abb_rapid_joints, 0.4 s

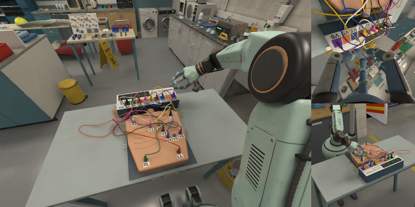R joints 22 17 90 55 67 -103, 545 -23 199, 35 62 -70, 39 58 71, 20, tips 0 -18 147, 16 9 147, -16 10 146. Torso joints 186. Base. Head -13 46. Camera 56 192 587, 68 -16 -72, -22 -97 0
MoveAbsJ [21.7,16.5,90.5,54.5,67.4,-103.1], vmax, fine, tool0;
g_MoveTo 20.4;
Set_thumb [0.0,-17.7,146.6];
Set_index [15.6,9.0,146.6];
Set_middle [-16.3,9.6,146.5];
Set_torso [185.8];
Set_base [0.0,0.0,0.0];
Set_head [-12.9,45.8];

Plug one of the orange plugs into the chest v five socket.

MoveAbsJ [15.2,19.1,80.6,43.2,75.2,-100.6], vmax, fine, tool0;
g_MoveTo 19.8;
Set_thumb [0.0,-17.6,146.5];
Set_index [15.4,9.4,146.0];
Set_middle [-16.1,9.4,146.5];
Set_head [-12.8,45.8];
